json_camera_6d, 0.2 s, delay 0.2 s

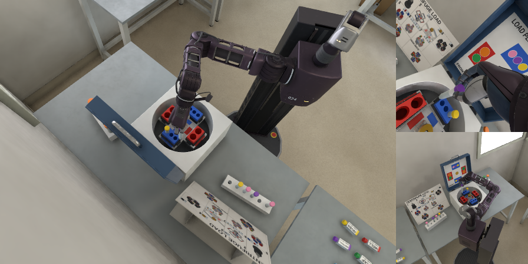R -64 -16 946, -9 38 92, -34 85 -39, 14, tips 13 25 105, 21 50 106, 5 53 105, -8 36 47, -18 35 43. Base. Camera 1932, 10 -38 -92
{"arm": {"position": [-0.064, -0.016, 0.946], "rotation": [0.936, 0.349, -0.050, -0.340, 0.854, -0.393], "gripper": 0.014, "thumb": [0.013, 0.025, 0.105], "index": [0.021, 0.050, 0.106], "middle": [0.005, 0.053, 0.105], "ring": [-0.008, 0.036, 0.047], "little": [-0.018, 0.035, 0.043]}, "base": [0.000, 0.000, 0.000]}

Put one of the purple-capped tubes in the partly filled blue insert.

{"arm": {"position": [-0.103, -0.037, 0.964], "rotation": [0.923, 0.381, -0.060, -0.373, 0.842, -0.390], "gripper": 0.000, "thumb": [0.015, 0.037, 0.101], "index": [0.019, 0.044, 0.103], "middle": [0.005, 0.047, 0.103], "ring": [-0.009, 0.035, 0.047], "little": [-0.018, 0.035, 0.043]}, "base": [0.000, 0.000, 0.000]}
